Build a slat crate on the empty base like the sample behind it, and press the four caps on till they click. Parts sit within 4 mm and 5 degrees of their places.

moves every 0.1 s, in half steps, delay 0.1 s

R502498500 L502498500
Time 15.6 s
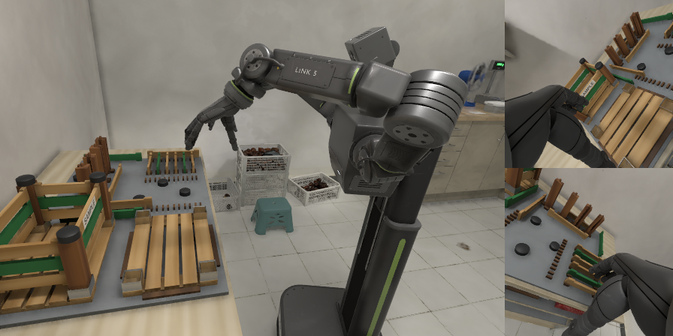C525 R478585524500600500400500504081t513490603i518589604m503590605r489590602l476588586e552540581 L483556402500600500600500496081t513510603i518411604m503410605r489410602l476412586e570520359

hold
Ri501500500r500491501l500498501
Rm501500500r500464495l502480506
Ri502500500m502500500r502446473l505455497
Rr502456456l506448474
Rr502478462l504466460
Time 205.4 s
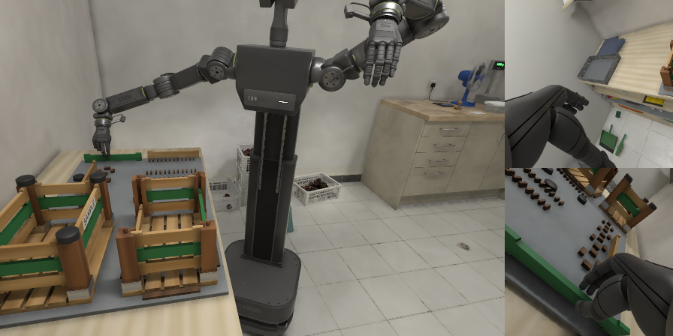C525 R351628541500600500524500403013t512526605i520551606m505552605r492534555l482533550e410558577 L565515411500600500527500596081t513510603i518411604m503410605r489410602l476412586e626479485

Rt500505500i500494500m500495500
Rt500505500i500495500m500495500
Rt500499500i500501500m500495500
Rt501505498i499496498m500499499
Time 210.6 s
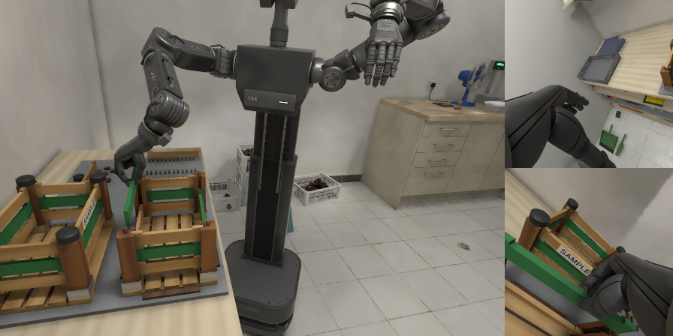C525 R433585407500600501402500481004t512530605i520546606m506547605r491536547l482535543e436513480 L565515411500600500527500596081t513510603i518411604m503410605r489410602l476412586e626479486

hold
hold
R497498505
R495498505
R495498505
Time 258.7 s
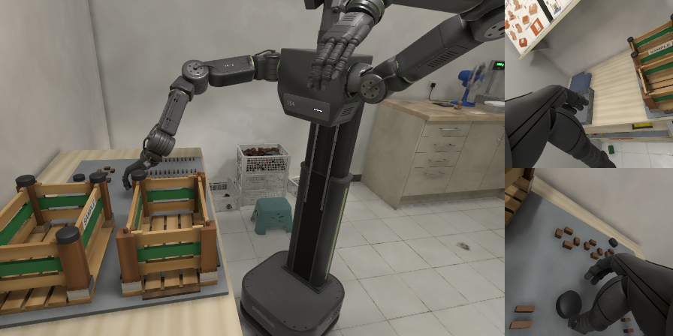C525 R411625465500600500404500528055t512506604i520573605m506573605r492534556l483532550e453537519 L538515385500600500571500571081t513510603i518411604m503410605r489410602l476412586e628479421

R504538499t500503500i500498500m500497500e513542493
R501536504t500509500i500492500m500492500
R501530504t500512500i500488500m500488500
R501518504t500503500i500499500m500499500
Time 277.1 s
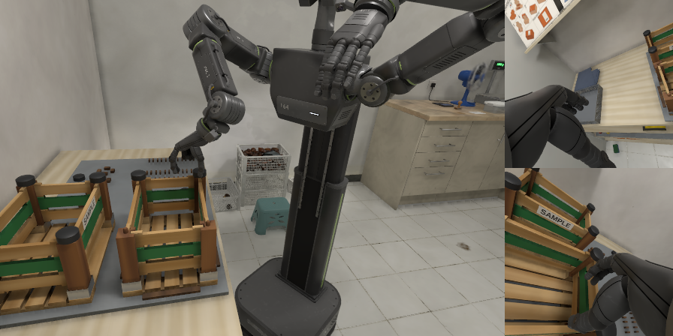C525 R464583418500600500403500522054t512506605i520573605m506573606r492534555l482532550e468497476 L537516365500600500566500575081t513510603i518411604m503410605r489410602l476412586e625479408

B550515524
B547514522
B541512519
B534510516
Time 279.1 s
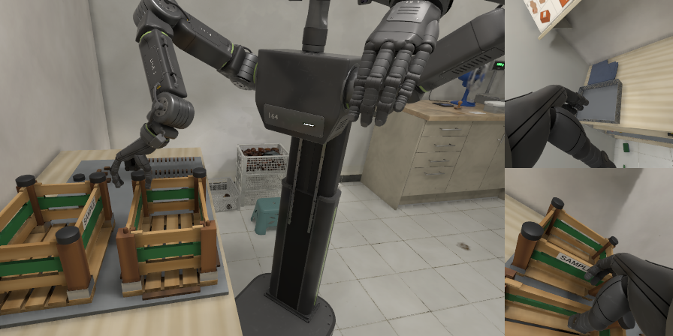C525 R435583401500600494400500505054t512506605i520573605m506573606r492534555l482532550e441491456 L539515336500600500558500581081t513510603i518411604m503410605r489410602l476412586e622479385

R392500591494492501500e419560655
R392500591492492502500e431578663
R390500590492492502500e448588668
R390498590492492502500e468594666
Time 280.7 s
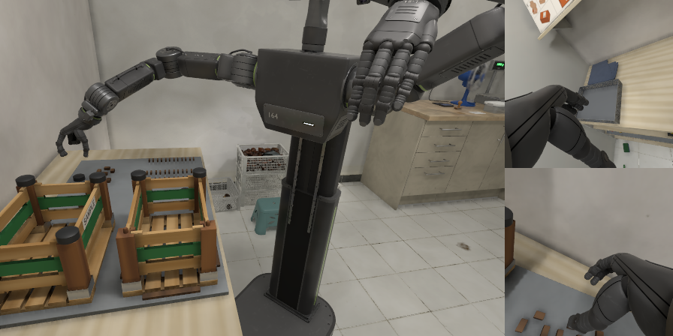C525 R365594462501599486400501499054t512506605i520573605m506573606r492534555l482532550e430527528 L538515336500600500558500581081t513510603i518411604m503410605r489410602l476412586e622479384

R430570590511520502500
R434576589513522502500
R436580588512524500500
R438582588512524500500
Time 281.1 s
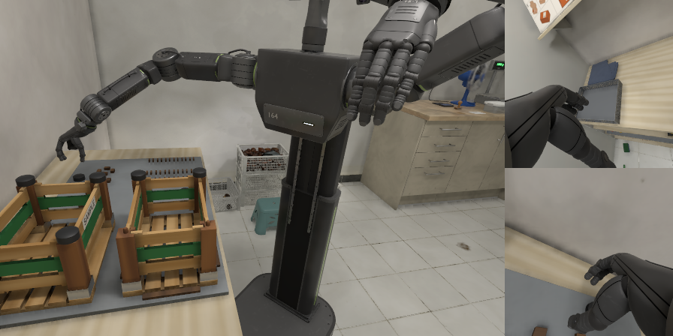C525 R353606478500600492401500510054t512506605i520573605m506573606r492534555l482532550e428528525 L538515336500600500558500581081t513510603i518411604m503410605r489410602l476412586e622479384

R442580585512524500500e480546433
R448572576510522500500
R459560561510518500500
R475538538506512501500
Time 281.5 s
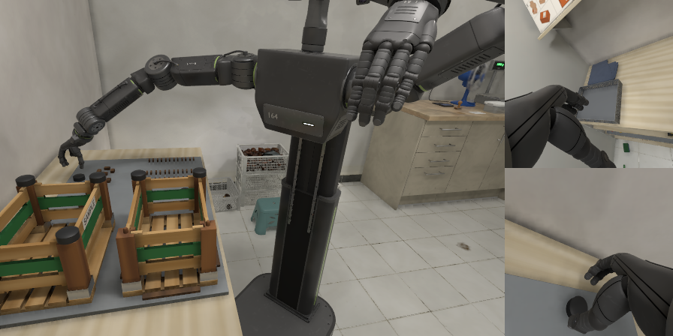C525 R343620493500600498403501523054t512506605i520573605m506573606r492534555l482532550e425534515 L538515336500600500558500581081t513510603i518411604m503410605r489410602l476412586e622479384

hold
hold
hold
hold
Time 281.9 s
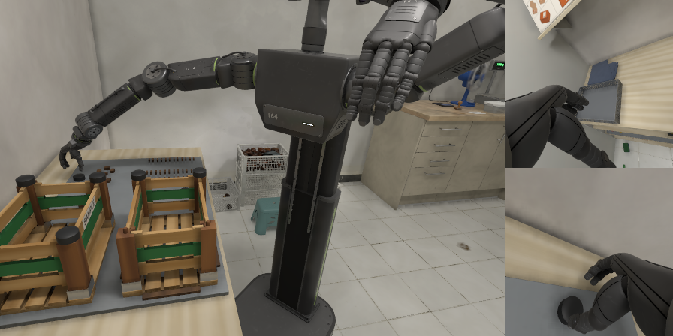C525 R340623496500600501404500527054t512506605i520573605m506573606r492534555l482532550e425540509 L538515336500600500558500581081t513510603i518411604m503410605r489410602l476412586e622479385

hold
R502500500
R504500499
R511508506500502500500
R518518511498502500500
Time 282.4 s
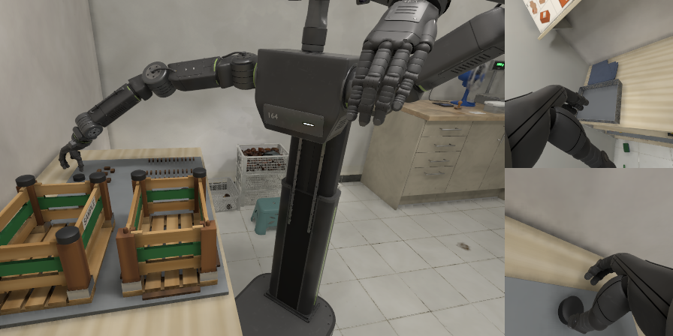C525 R340624496500600501404500527054t512506605i520573605m506573606r492534555l482532550e425540509 L538515336500600500558500581081t513510603i518411604m503410605r489410602l476412586e622479385

R517530513
R512538508t500503500i500497500m500497500
R505538503500502500500t500508500i500492500m500491500
R504536499t500512500i500488500m500488500
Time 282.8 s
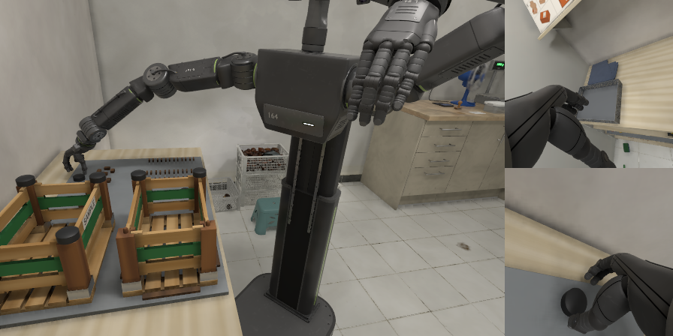C525 R342628498500600500404500528054t512506605i520572605m506572606r492534555l482532550e425541509 L538515336500600500558500581081t513510603i518411604m503410605r489410602l476412586e622479385

R502522500t500504500i500498500m500498500
Ri500499500m500498500
R504502501t500499500i500499500m500498500
Rt501506499i500494499m500494499r500500499l500501500
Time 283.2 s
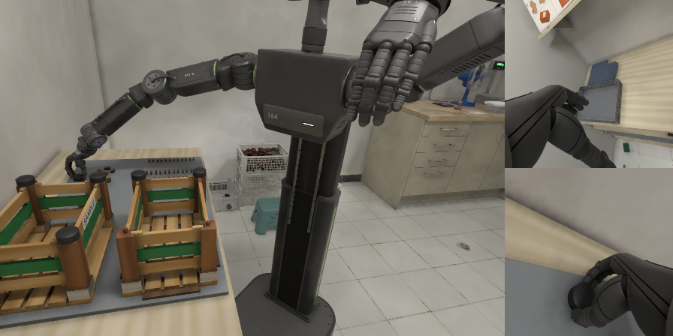C525 R342633497500600500404500528040t512513605i520565606m506565606r492534555l482532550e425546506 L538515336500600500558500581081t513510603i518411604m503410605r489410602l476412586e622479385

Rt501513498i499492499m500493498r500500497l500500498
Rt501515497i499492498m499492497
Ri499493499l501500498
Rt501515497i499492499m500492498r500500498l501500498
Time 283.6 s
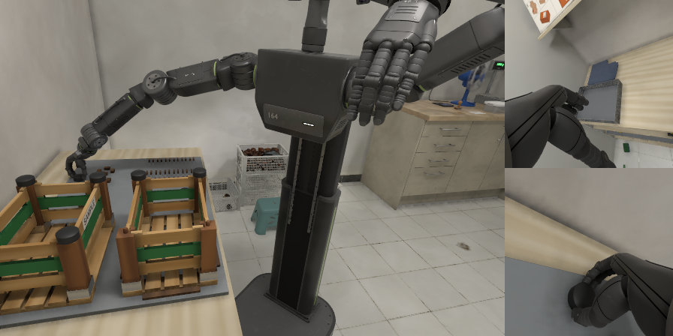C525 R343633498500600500404500529034t513515604i520561605m505562605r492534553l482533548e425546506 L538515336500600500558500581081t513510603i518411604m503410605r489410602l476412586e622479385

R504496499r500500498
R504494499t500514497r500500498l500500498
Rr500500498l500500498
R504496499
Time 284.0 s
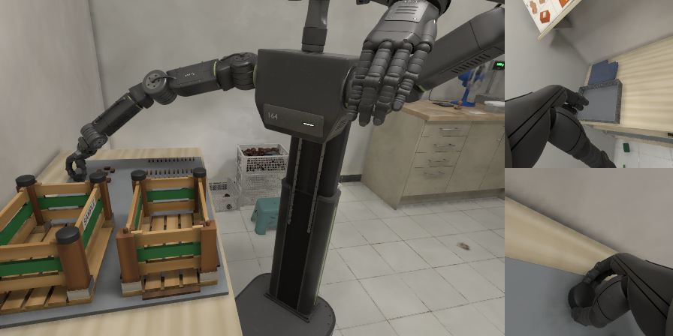C525 R343633497500600500404500529033t513516604i520561605m506561605r492534551l483533546e425546506 L538515336500600500558500581081t513510603i518411604m503410605r489410602l476412586e622479385

Rr499500498l500501498
hold
hold
R504468499500498500500r500501499l500501499
R507438493500496500500
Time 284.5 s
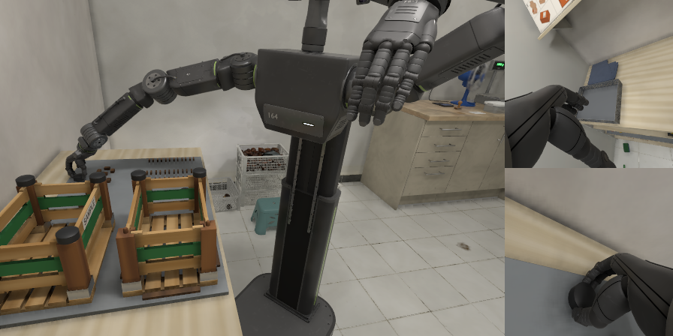C525 R343633497500600500404500528033t513516604i520561605m506562605r491533549l482534544e425545506 L538515336500600500558500581081t513510603i518411604m503410605r489410602l476412586e622479385

R518410468500488500500
R533402440500480500500
R547406411500470500500r500501499l500501499
R554416395500466500500
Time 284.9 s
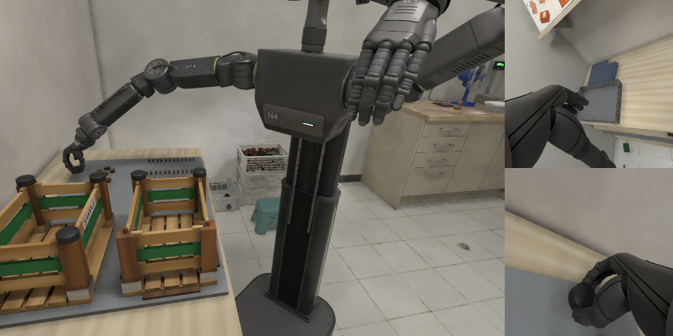C525 R345621493500600501403500523033t512516604i520561605m506562605r492534548l482534543e425536515 L538515336500600500558500581081t513510603i518411604m503410605r489410602l476412586e622479385

R556424385500462500500
R558428384500462500500
R558428384500460498500e499478504
R560428384500460498500e497478495
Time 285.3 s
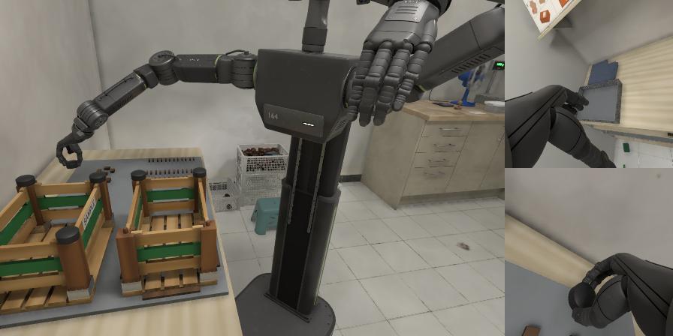C525 R353608475499600501400499503033t512516604i520561605m506562605r492535547l482535542e427531521 L538515336500600500558500581081t513510603i518411604m503410605r489410602l476412586e622479384

R562430383500460498500e493480485
R564434385500460500500e492482479
R566438385498460500500
R571442386498460498500
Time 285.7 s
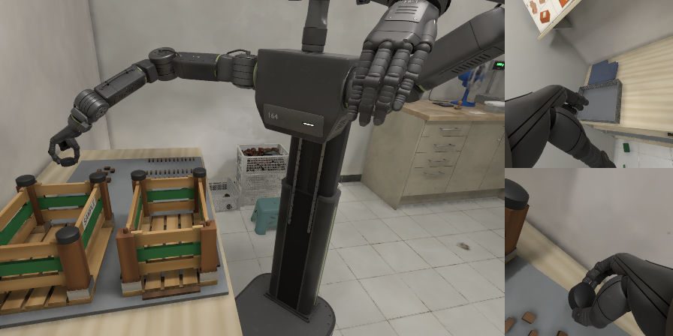C525 R363597455500600501402500480033t512516604i520561605m506562605r492535547l482535542e426527519 L538515336500600500558500581081t513510603i518411604m503410605r489410602l476412586e622479385

R575446387500460498500
R581452386500460498500
R586458389500460500500
R590464392500460500500e488484443
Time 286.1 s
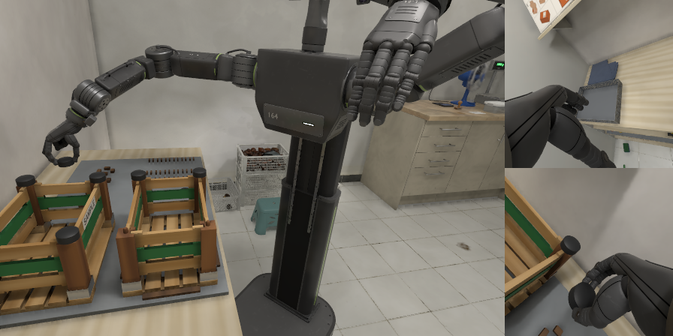C525 R375587436500600501409500458033t512516604i520561605m506562605r492535547l482535542e424525514 L538515336500600500558500581081t513510603i518411604m503410605r489410602l476412586e622479385

R595470393500460500500e490480439
R597476395500462500500
R602482398500462498500
R604488399500462498500
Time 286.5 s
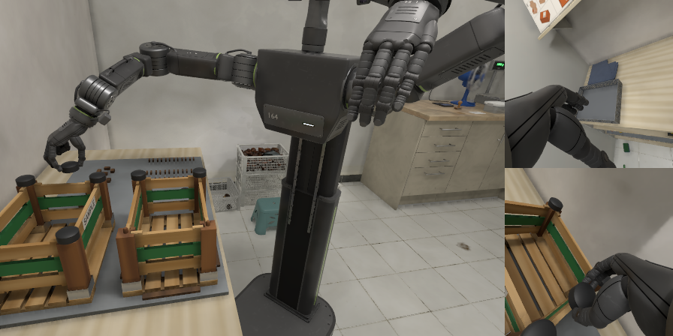C525 R390582417499600501421500438033t512516604i520561605m506562605r492535547l482535542e423522504 L538515336500600500558500581081t513510603i518411604m503410605r489410602l476412586e622479385

R607494403500462498500
R609496404498462500500e501490422
R611498404498462500500e505490413
R612498406498462500500e509490413
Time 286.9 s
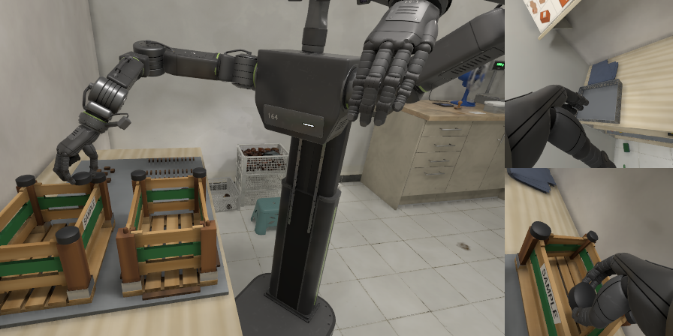C525 R408581400499600501437501423033t512516604i520561605m506562605r492535547l482535542e422521492 L538515336500600500558500581081t513510603i518411604m503410605r489410602l476412586e622479385

R612500406500464498500e514496407
R610498406500464498500e519498404
R610500406500464498500e525502401
R604504411500464500500e530504404
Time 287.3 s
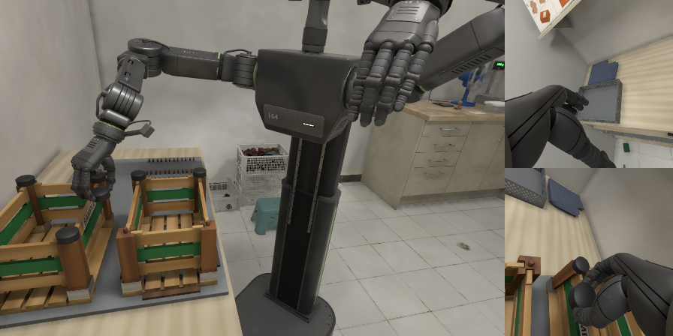C525 R426581384499600501455501411033t512516604i520561605m506562605r492535547l482535542e424520477 L538515336500600500558500581081t513510603i518411604m503410605r489410602l476412586e622479385

R582524430498472500500
R554544456498482500500
R527542480
hold
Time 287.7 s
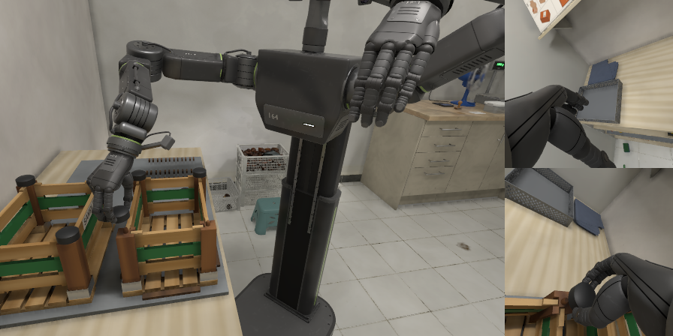C525 R441585370499600501471501404033t512516604i519561605m506561605r492535547l482535542e428521463 L539516335500600500558500581081t513510603i518411604m503410605r489410602l476412586e622479385

hold
hold
hold
hold
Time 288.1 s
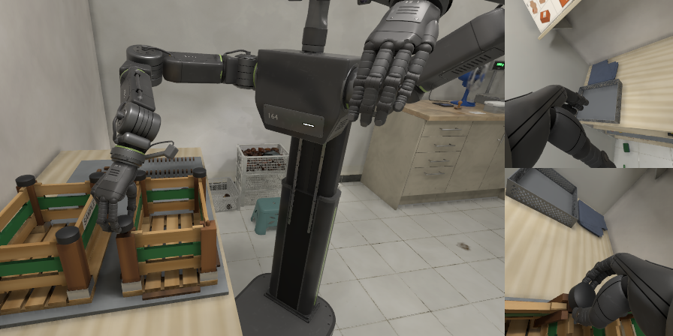C525 R442588370499600501472501404033t512516604i519561605m506561605r492535547l482535542e429523462 L538515336500600500558500581081t513510603i518411604m503410605r489410602l476412586e622479385

hold
hold
R497500505
hold
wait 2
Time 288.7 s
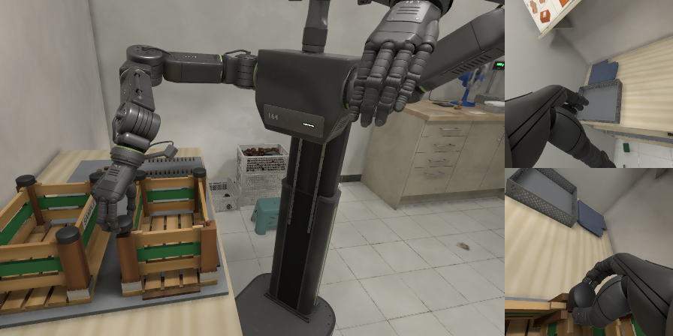C525 R442588370499600501472500404033t512516604i519561605m506561605r492535547l482535542e428523462 L539515336500600500558500581081t513510603i518411604m503410605r489410602l476412586e622479385

R501498504
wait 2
R502502510492500502500
R505504515487500505500
R505508515487500505500
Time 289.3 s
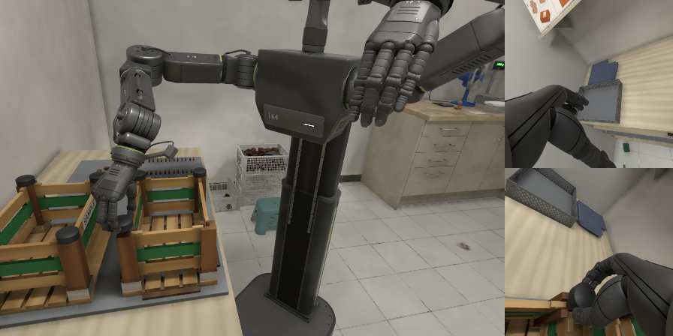C525 R442588370499600499472498404033t512516604i519561605m506561605r492535547l482535542e428523463 L539515336500600500558500581081t513510603i518411604m503410605r489410602l476412586e622479385

R504510509
R503512504
R500514502
R500512502
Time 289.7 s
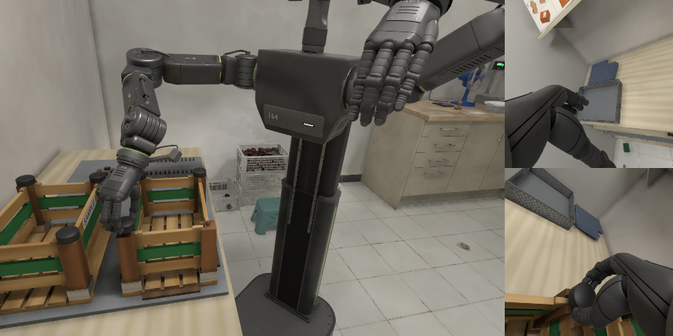C525 R442590371497600494472494404033t512516604i519561605m506561605r492535547l482535542e427526465 L538515336500600500558500581081t513510603i518411604m503410605r489410602l476412586e622479385

R500510502
hold
hold
hold
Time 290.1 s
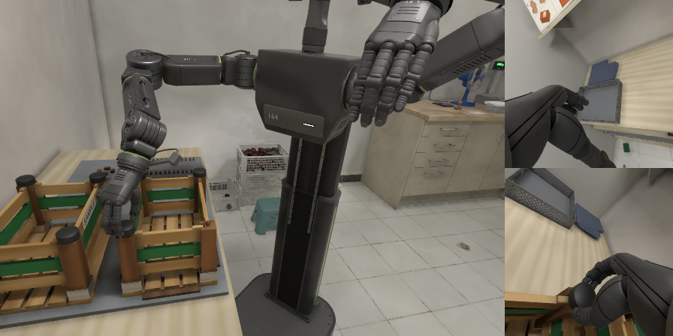C525 R442592371497600494472494404033t512516604i519561605m506561605r492535547l482535542e427527465 L539515336500600500558500581081t513510603i518411604m503410605r489410602l476412586e622479385

hold
R501502504t501524494i500487497m499487496l500500501
R501504504t503536487i499481494m499481493
R501506504t503538485i498480493m499480492r500501500
R500506502t504539484i497480493m499479492
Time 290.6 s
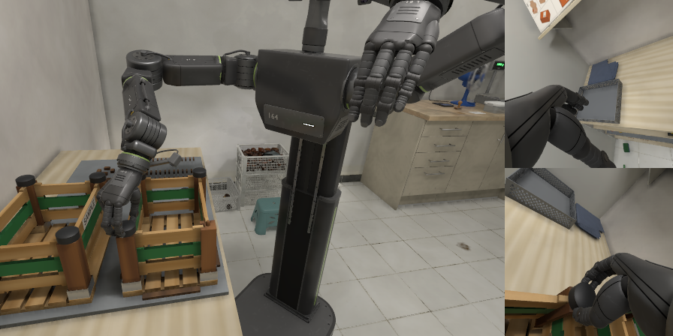C525 R442592371497600494472494404031t511516604i521559605m505561605r492535547l481535543e427527465 L539515336500600500558500581081t513510603i518411604m503410605r489410602l476412586e622479385

R500514502t506539484
R500524502l500500499e503506493
R501534504i497480493
R499542504
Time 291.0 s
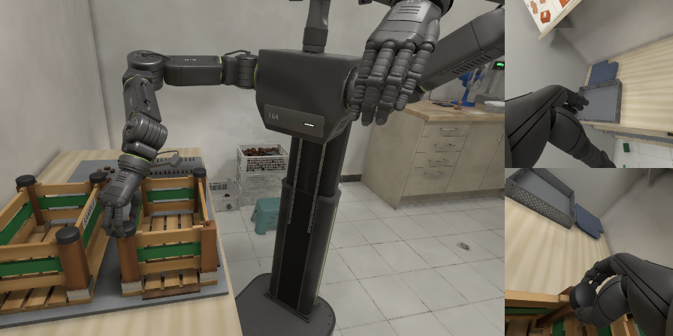C525 R442593371497600494472493404030t510517604i521559605m504560605r492536547l481535543e427527465 L539515336500600500558500581081t513510603i518411604m503410605r489410602l476412586e622479385

R498542502
R498534502
R499520504
R501506504
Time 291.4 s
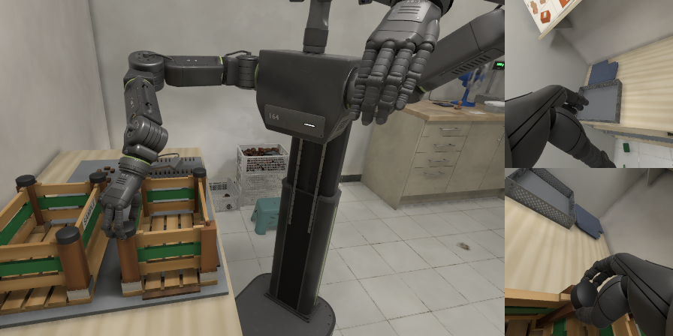C525 R442594371496600493472492404029t509517604i522559605m504559604r492536547l481535542e428528464 L539515336500600500558500581081t513510603i518411604m503410605r489410602l476412586e621479384

R498494502t508537485i495482495m501482494
R500486502t507535486
R501486504t507533488i496484496m500484494
Rt505529491i497485496m500485495
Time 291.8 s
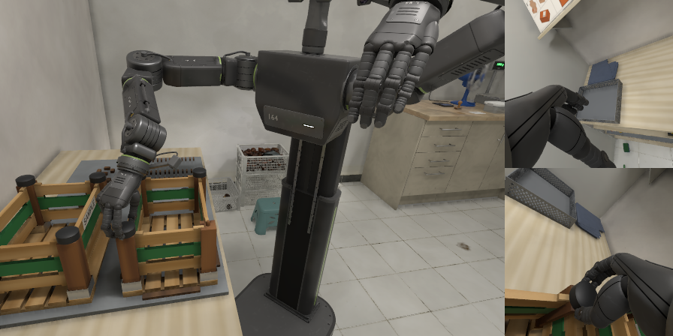C525 R442593371497600494472494404030t510517604i521559605m505560605r492536547l481535542e427527465 L538516335500600500558500581081t513510603i518411604m503410605r489410602l476412586e621479385

Rt504520495i498490497m500489496r499500499
Rt503518496i498490498m500490497
Rt503518496i498491498m500491497
R500498502t502519495
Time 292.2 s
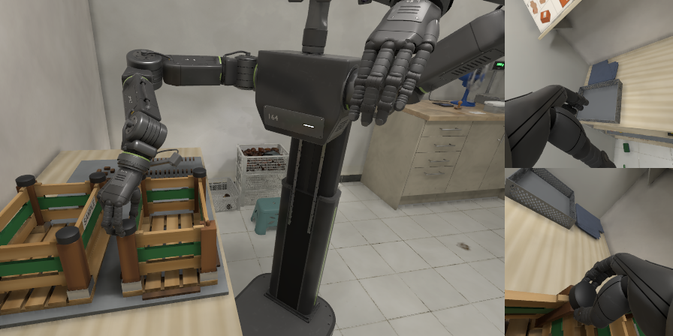C525 R442592371497600494472493404031t510516604i521559605m504559605r491536546l481535542e427527465 L539515336500600500558500581081t513510603i518411604m503410605r489410602l476412586e622479385

R500502502t503528492i498487497m500487496
R501508504t503529491i498486496m500486495
R501512504t502515497i499493499m500493498
Rt501499500i499500500m501500500
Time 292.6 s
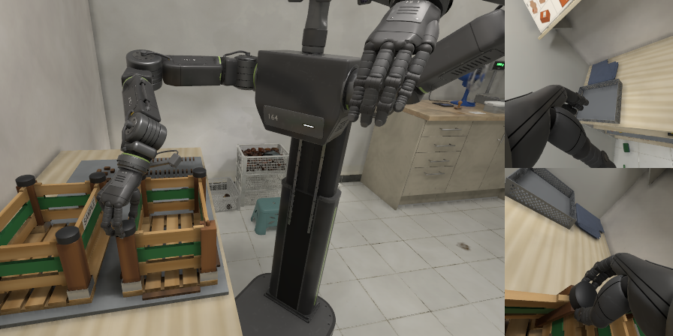C525 R442593371497600494472493404030t509517604i521559605m504559605r491536546l481535542e427527465 L538515336500600500558500581081t513510603i518411604m503410605r489410602l476412586e622479385

Rt501498500i500501500m500501500
Rt501498500i500502500m500502500
Rt500498500i500502500m500502500
Rt500497500i500503500m500503500
Rt501494500i499507500m500509500r500498502l501499503
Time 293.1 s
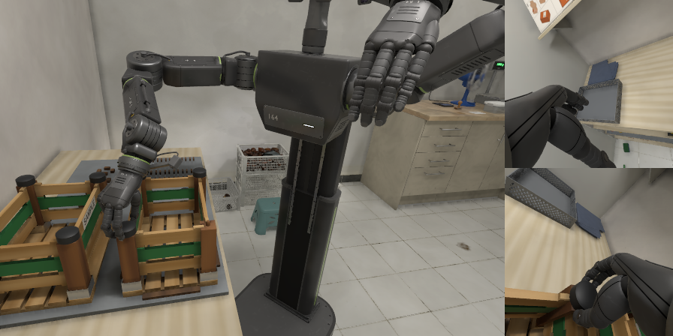C525 R442594371497600494472494404036t510514604i521562606m504562605r491536546l481535542e427527465 L539515336500600500558500581081t513510603i518411604m503410605r489410602l476412586e622479385

Rt502496500m501510500r500498505l500499502
Rm501509500r500499504l500499504
R500500502t502500500m501503500r500500506l501498503
R500484502t501496500i500505500m500503500l501498503
